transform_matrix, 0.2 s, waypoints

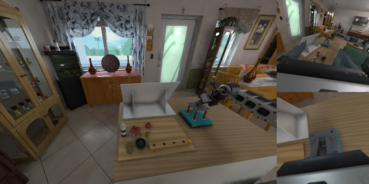R 570 -520 143, 61 -2 -79, -4 -100 0, 19. L 362 253 399, 41 -91 -7, -91 -40 -5, 110. Base. Camera 130 -17 493, 88 -16 -45, -18 -98 0
right matrix: 0.790 -0.040 0.612 0.570 -0.033 -0.999 -0.024 -0.520 0.613 -0.001 -0.790 0.143; gripper: 0.019
left matrix: -0.022 -0.913 0.406 0.362 -0.086 -0.403 -0.911 0.253 0.996 -0.055 -0.070 0.399; gripper: 0.110
base: 0.000 0.000 0.000

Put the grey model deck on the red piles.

right matrix: 0.790 -0.040 0.612 0.570 -0.033 -0.999 -0.023 -0.520 0.613 -0.002 -0.790 0.141; gripper: 0.010
